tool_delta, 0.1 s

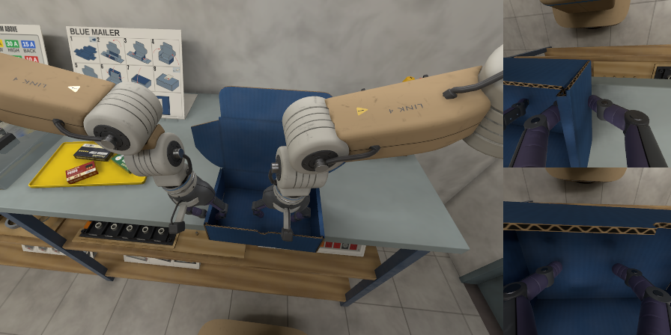R 65 473 278, -4 98 22, -99 -6 11, 65, tips 0 -41 146, 0 41 147. L -94 464 272, 23 97 11, -97 22 11, 4, tips 0 7 144, 0 -13 145. Base. Head 6 47. Camera 1344, 0 73 68, 100 0 0

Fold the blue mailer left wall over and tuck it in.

R502499512495500500505t500495502i500499500 L499498498500500500496t500501500i500499500 B500500500 E500500
